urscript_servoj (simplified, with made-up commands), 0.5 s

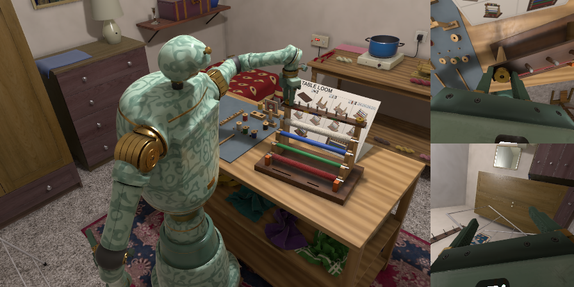R joints 1 38 -108 54 -83 109 -144, -229 -271 787, -80 45 41, -14 52 -85, 110. L joints -53 74 74 116 139 -134 -73, 290 526 1068, 0 -1 -100, 72 -69 1, 38. Torso joints 348. Base. Camera 627 -808 1767, -40 73 -56, 90 44 -7
right: servoj([0.0213, 0.6552, -1.8817, 0.9435, -1.4472, 1.8976, -2.5118])
right: rq_move(0)
left: servoj([-0.9219, 1.2853, 1.2922, 2.0231, 2.4182, -2.3403, -1.2782])
left: rq_move(167)
set_torso([0.348])
set_base([0.000, 0.000, 0.0000])

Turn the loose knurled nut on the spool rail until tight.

right: servoj([0.0214, 0.6577, -1.8807, 0.9481, -1.4469, 1.8948, -2.5086])
left: servoj([-0.9212, 1.2856, 1.2939, 2.0212, 2.4262, -2.3471, -0.1733])
